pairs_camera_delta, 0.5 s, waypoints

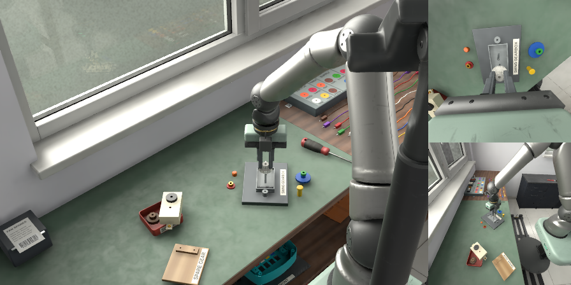R 144 59 1433, 6 79 61, 99 2 -11, 17. Base. Camera 1026, -6 -79 -61

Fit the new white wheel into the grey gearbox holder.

position x=+1 y=+6 z=+6 grip=-5
